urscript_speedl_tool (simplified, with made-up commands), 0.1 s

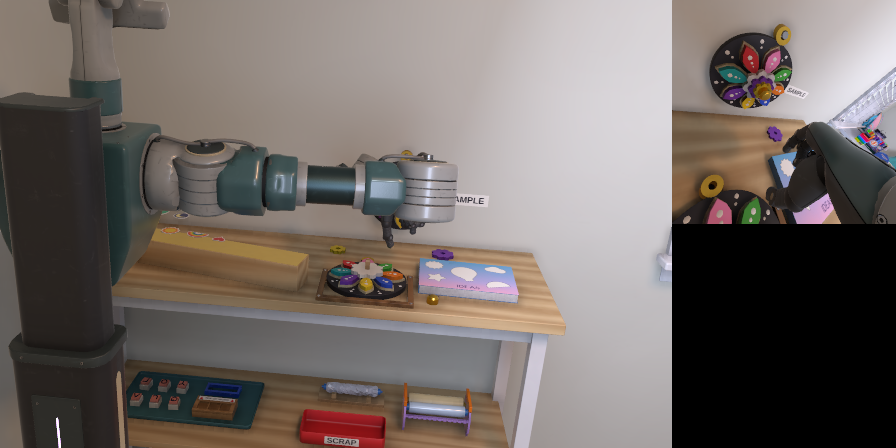R 176 549 1443, 15 97 18, 74 -23 63, 37, tips 15 11 125, 15 82 125, 6 44 74, -9 40 66, -21 39 60. Base. Camera 639, 2 34 94, 100 -5 0

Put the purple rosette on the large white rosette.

speedl(in_tool([-0.001, 0.192, 0.090, 0.09, -0.03, 0.00]), a=5)
rq_move(156)
set_thumb([0.000, 0.000, 0.000])
set_index([0.000, 0.000, 0.000])
set_middle([0.000, 0.000, 0.000])
set_ring([0.000, 0.000, 0.000])
set_little([0.000, 0.000, 0.000])
set_base([0.000, 0.000, 0.00])
